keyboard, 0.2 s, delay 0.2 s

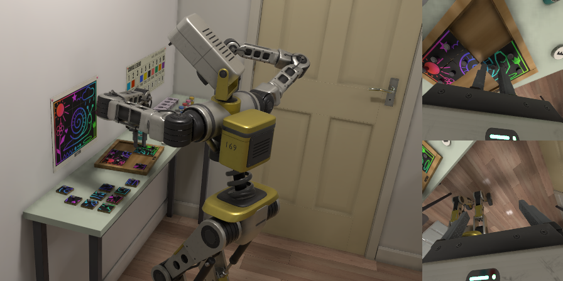R 119 648 1997, 0 100 0, 65 0 76, 110. L -223 855 1904, 0 100 0, 86 0 50, 26. Base. Camera 904, 3 39 92, 100 -9 0

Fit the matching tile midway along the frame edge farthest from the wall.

L> a9 r7 s36 q7
